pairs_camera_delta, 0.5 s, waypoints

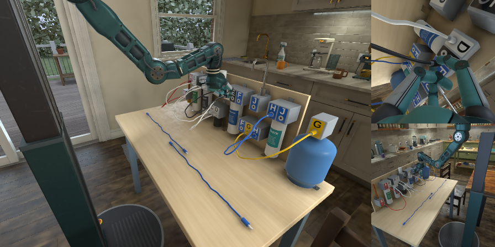R 203 -138 920, 56 50 65, 64 -77 4, 22, tips 0 29 107, 14 8 153, -11 6 151. Base. Camera 579, 0 -89 -46

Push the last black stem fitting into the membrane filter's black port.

position x=+2 y=+11 z=+19 rotation rx=-0.5 ry=-3.5 rz=-1.0 grip=-15 index index_x=-19 index_y=-11 index_z=-11 middle middle_x=+22 middle_y=-13 middle_z=-17 | base forward=+0 left=+0 turn_left=+0.0
